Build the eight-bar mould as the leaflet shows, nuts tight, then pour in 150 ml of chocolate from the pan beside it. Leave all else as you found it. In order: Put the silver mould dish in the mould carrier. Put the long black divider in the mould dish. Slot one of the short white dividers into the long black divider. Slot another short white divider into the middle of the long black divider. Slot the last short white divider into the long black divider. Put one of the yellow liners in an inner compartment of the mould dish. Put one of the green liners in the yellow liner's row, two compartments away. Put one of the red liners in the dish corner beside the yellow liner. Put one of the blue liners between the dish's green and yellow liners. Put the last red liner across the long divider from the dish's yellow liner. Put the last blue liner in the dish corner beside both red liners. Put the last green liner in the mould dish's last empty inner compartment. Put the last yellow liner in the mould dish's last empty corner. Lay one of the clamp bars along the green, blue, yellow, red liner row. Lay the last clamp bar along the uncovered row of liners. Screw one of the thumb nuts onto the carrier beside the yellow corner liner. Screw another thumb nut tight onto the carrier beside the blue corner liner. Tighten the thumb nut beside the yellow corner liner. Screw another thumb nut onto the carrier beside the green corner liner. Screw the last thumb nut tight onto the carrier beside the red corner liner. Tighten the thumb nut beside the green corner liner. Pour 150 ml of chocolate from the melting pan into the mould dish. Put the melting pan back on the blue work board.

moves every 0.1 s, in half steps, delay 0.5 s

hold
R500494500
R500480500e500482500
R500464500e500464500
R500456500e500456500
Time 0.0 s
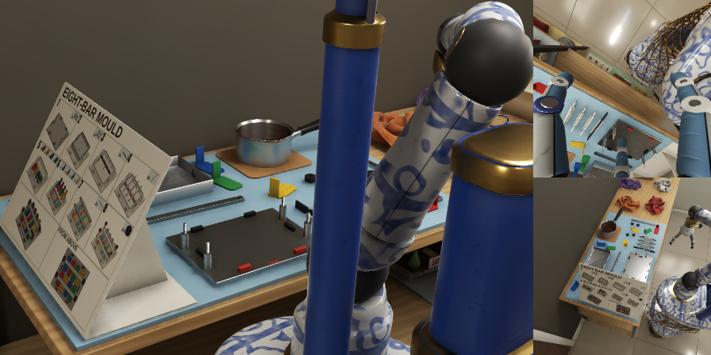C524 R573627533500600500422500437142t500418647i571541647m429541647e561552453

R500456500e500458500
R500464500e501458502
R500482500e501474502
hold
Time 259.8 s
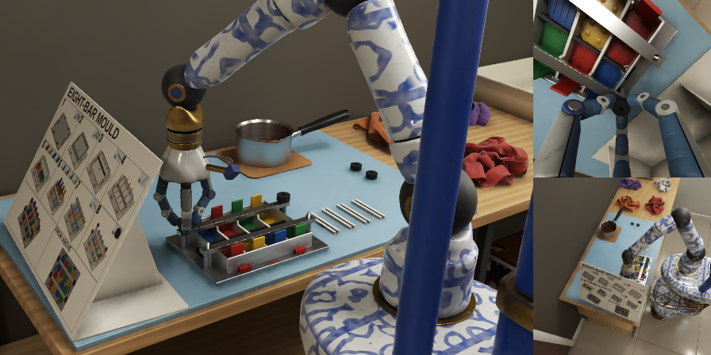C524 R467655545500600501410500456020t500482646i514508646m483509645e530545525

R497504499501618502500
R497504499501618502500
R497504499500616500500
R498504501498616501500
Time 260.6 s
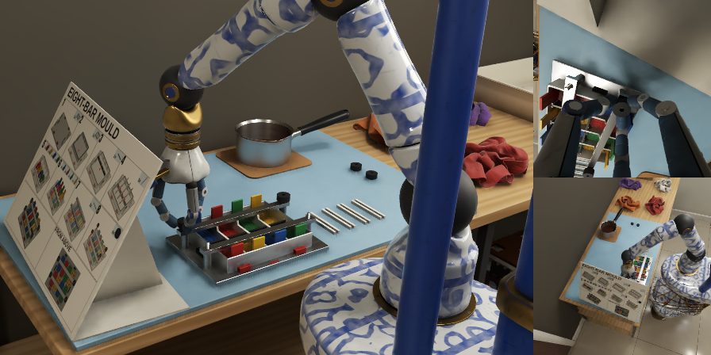C524 R466655545501600500475500597020t500483645i514509646m482510646e525545516

R502502499501618502500
R502502499501614502500
R502500499500600500500
R502496499500580500500
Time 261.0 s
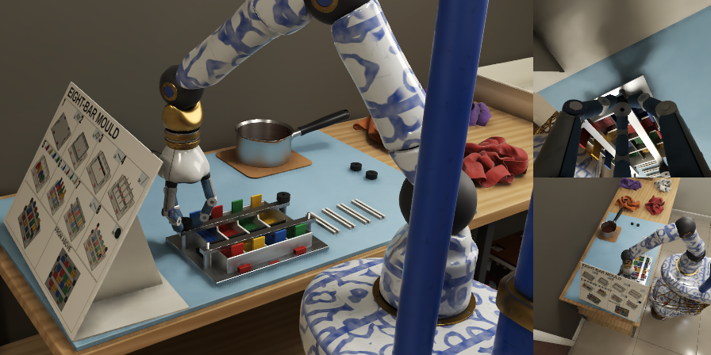C524 R466655546501600500559500581020t500483645i514509646m483510646e522545512

R502492499500560500500
R501490497500542500500
R501492497500522500500i486496493m511491494
R501492497
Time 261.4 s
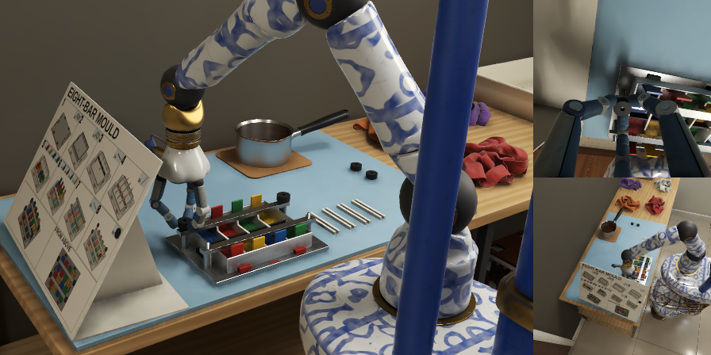C524 R466655546500600500599500510020t500483645i515509646m484511645e520545507

hold
hold
R501494497t500505498i493498497m506496497
R501496497t500501500i500500501m501500500
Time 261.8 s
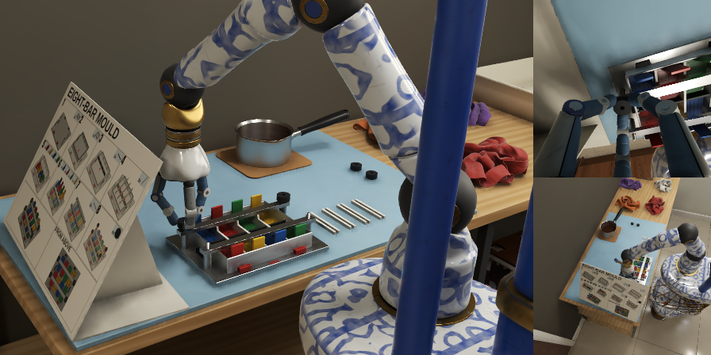C524 R466655546501600500597499477021t500482646i516508647m484511646e520546505

R501496497500496500500t500499500i501501500m499501500
R501498497500492500500t500499500i501501500m498501500
R500500500498484501500t500498499i501501499
R500500500500476500500t500498499i502502499m497501500
R500500500500458500500t500494499i506505499m495502500
R500500500500438500500t500494500i505504500
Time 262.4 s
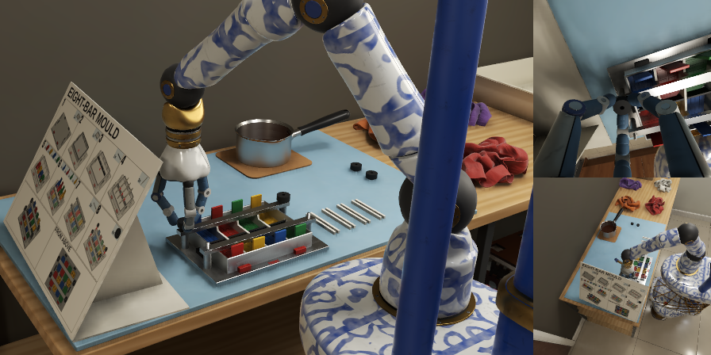C524 R466655546501600500598499478023t500480647i517509647m483511646e520546505

R500500500500414500500t500496501
R500500500500394500500m498501501
R502498499499388498500
R502498499499386498500
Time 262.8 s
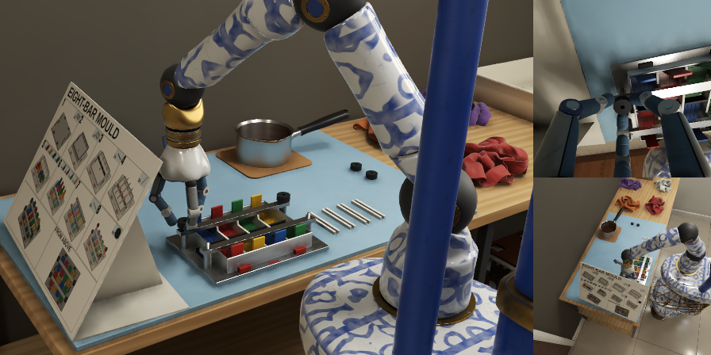C524 R466655545501600500600499498029t500477646i520511646m480512646e520545507

R500500500500384500500
R500500500500386500500
R500500500499386498500
R500500500499386498500
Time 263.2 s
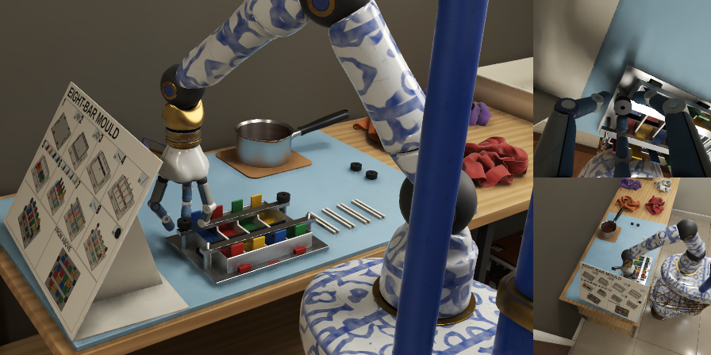C524 R466655545501600500575499566038t500473647i523513647m477514647e523545511

R500500500499386498500
R500498500500386500500
R500500500500386500500
R500500500499386498500
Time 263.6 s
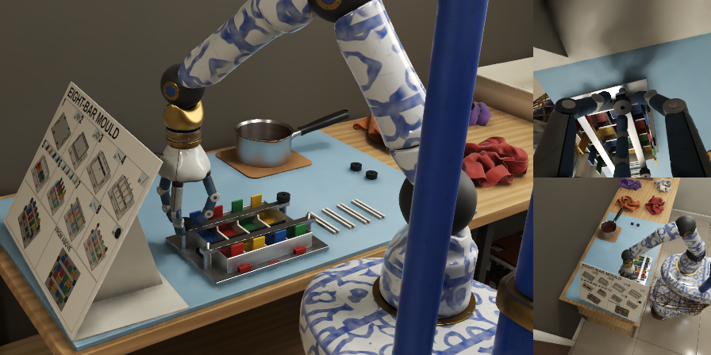C524 R466655545501600500497500600038t500473647i523513647m477514647e525544515

R500500500499386498500
R501500502499386498500
R501500502499386498500
R500500500499386498500
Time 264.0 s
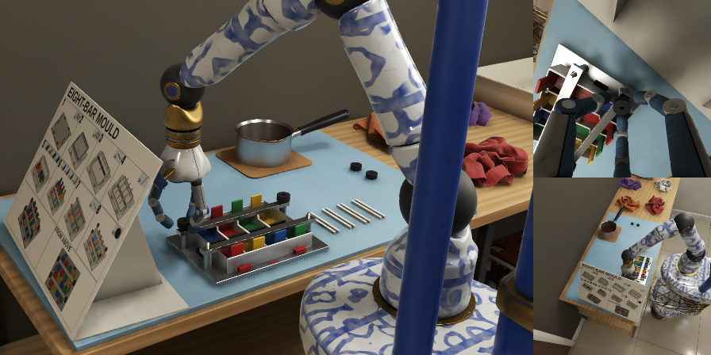C524 R466655545500600501421500562038t500473647i523513647m477514647e527544519

R500500500500386500500
R500500500500386500500
R500500500499386498500
R500500500499386498500
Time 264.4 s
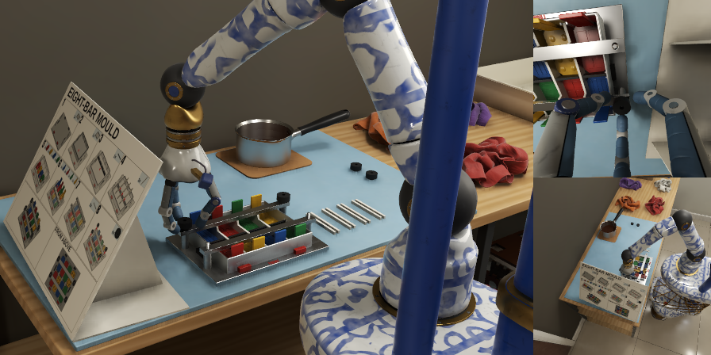C524 R466655545501600500402501480038t500473647i523513647m477514647e529545524

R500500500500386500500
R502500499500386500500
R500500500500386500500
R500500500500390500500
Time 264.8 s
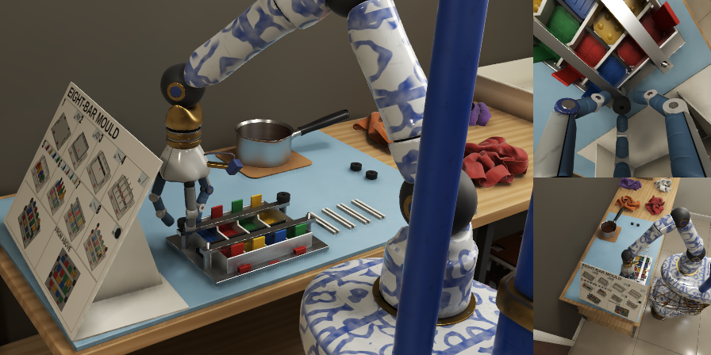C524 R466655545501600500453500412038t500473647i523513647m477514647e531546529

R500500500500408500500e507506517
R500500500499430498500
R500498500500460500500
hold
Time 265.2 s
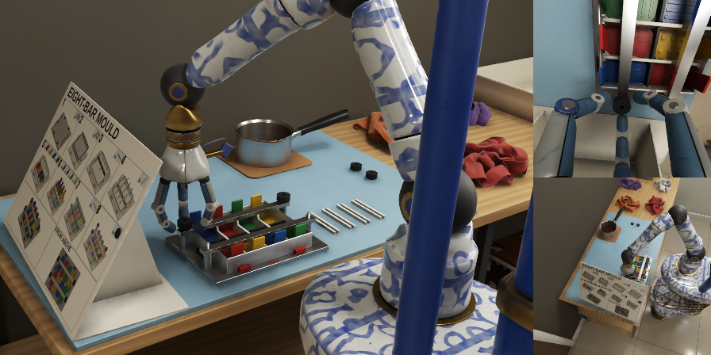C524 R466655545500600500537500407038t500473647i523513647m477514647e534547535

hold
hold
Rt500503500i498499500m503498500
Rt500505500i496498500m505497500
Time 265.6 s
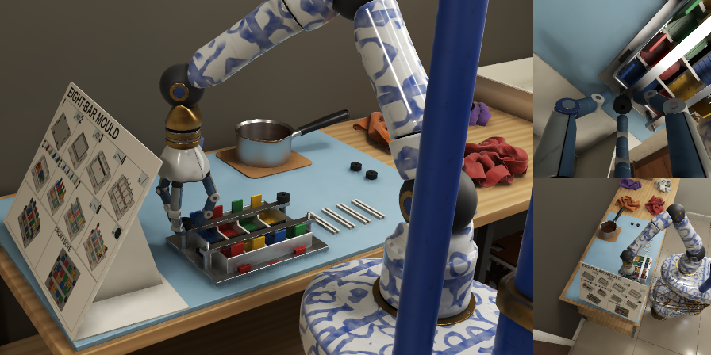C524 R466655545500600500579500439038t500473647i523513647m477514647e535548538

R500500500500502500500t500505500
Rt500505500i496497500m505497500
R500500500500502500500t500505500i496497500m505497500
Rt500505500i496497500m505497500
R500500500500504500500t500505500i496498500m501499500
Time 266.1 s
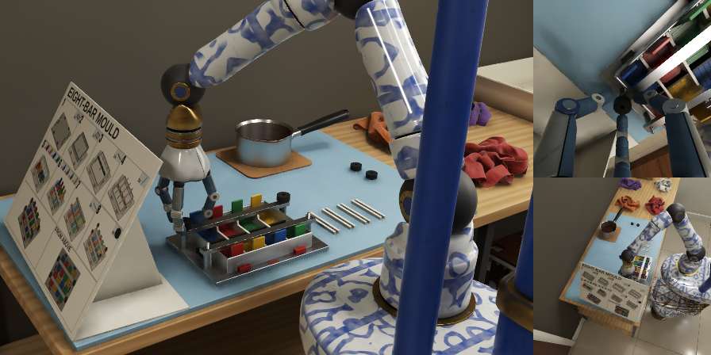C524 R466655545500600500579500439034t500476647i522513647m479513647e535548538

R500500500500508500500t500503499i497498499m504497498
R500500500500518500500t500506497i492495496m510494495
R502500499500532500500t500510495i487493493m514492493
R502500499500554500500t500508496i490495495m510493495
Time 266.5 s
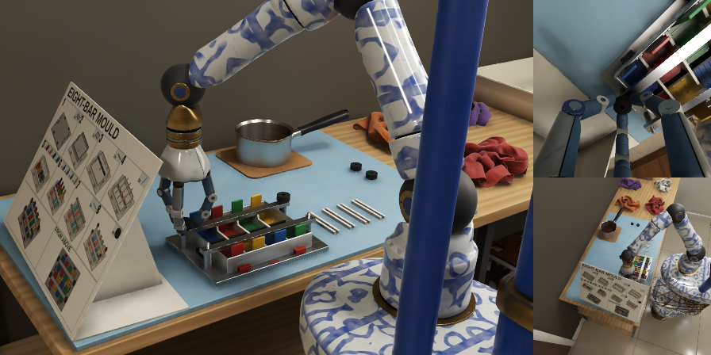C524 R466655545500600500579500438023t500481647i518510647m483510647e535548538

R500498500500576500500i490496495
R500498500500596500500t500509495i489496494m511493494
R502498499500606500500t500510495i487495494m512493493
R502498499501610502500t500511495i486494493m514492493
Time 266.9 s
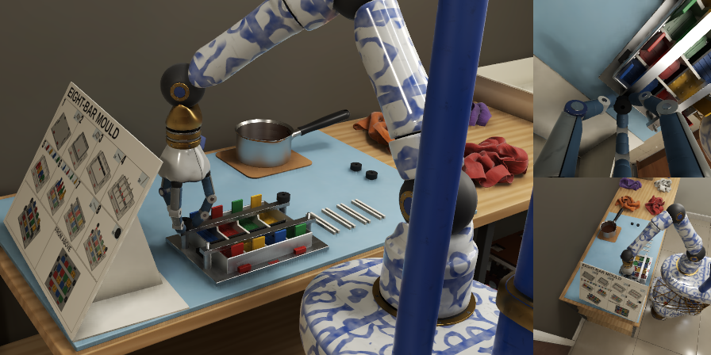C524 R466655545500600500569500428021t500482647i517509647m485509647e534548537

R502498499501612502500
R502498499500612500500
R502498499500612500500
R501498497500612500500
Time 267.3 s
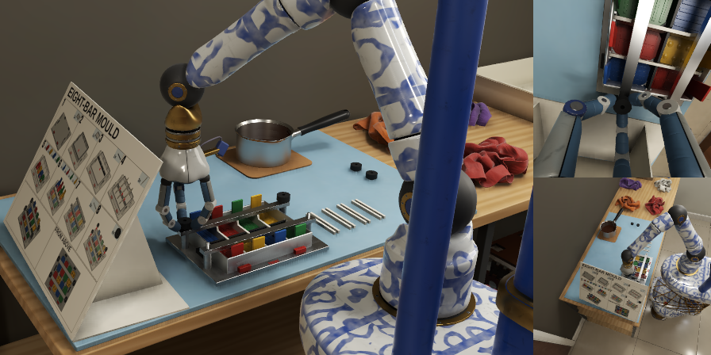C524 R466655545500600500507500400021t500482646i517509646m485509647e532546532

R501498497500614500500
R501496497501612502500
R501496497501612502500
R501498497498612501500
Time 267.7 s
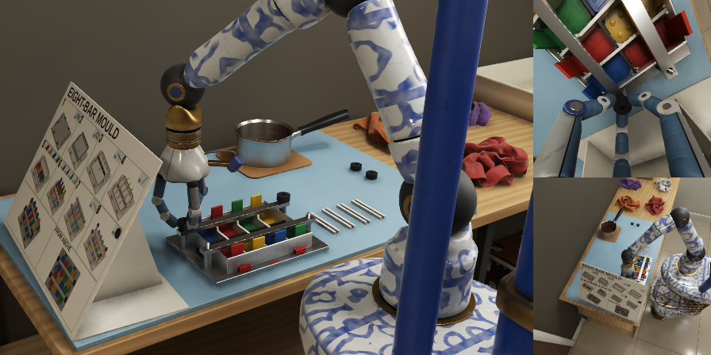C524 R466655546500600500430500429020t500482646i517509646m484509647e530545527

R499498498498614501500
R498496497501612502500
R498496497501612502500
R499496498501612502500
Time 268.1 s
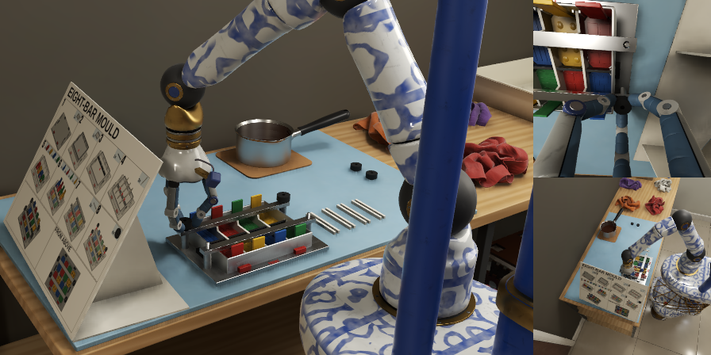C524 R466655546501600500400501506020t500482646i516509646m484509647e528544522

R499496498500614500500
R499496498501614502500
R497496499501612502500
R497496499501612502500
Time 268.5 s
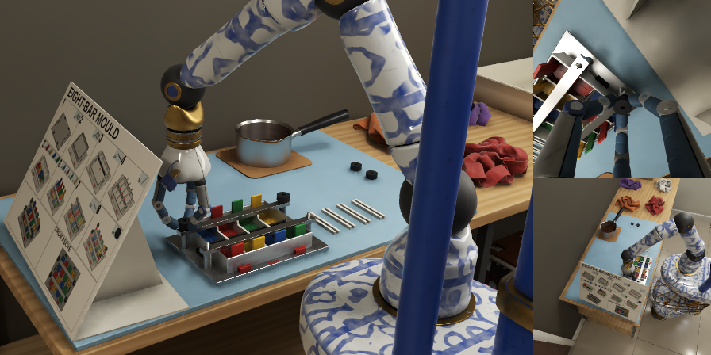C524 R467655545501600500439500580020t500482646i516509646m484509647e526544518

R499496498501612502500
R500496500501612502500i487492493m515492491
R500496500501614502500
R500496500501612502500
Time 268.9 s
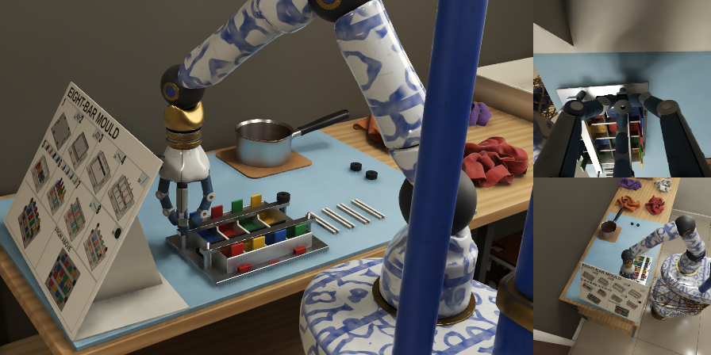C524 R466655545501600500521500598020t500483646i516509646m484509647e524544514

R500496500500608500500
R500496500500592500500
R500496500500570500500i485494493m512492493
R500496500500538500500
